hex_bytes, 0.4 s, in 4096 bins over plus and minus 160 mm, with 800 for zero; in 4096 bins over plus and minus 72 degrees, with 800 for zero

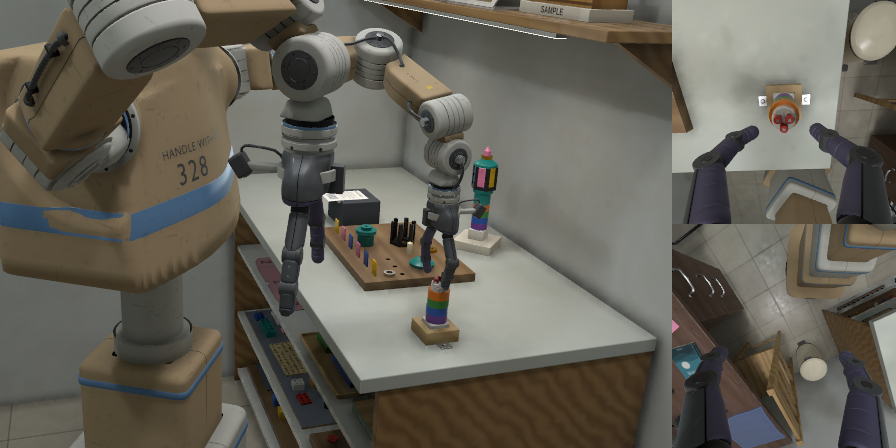R -20 347 796, 0 100 0, 20 0 98, 126, tips 0 -74 146, 0 74 147. L 218 568 1338, 1 100 1, 32 1 -95, 59, tips 0 38 146, 0 -37 146. Base. Camera 701, 2 34 94, 100 -5 0

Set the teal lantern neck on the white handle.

8008008008008008000008008008008008008008087DB7478017FF7F186C800800800800800800800800800
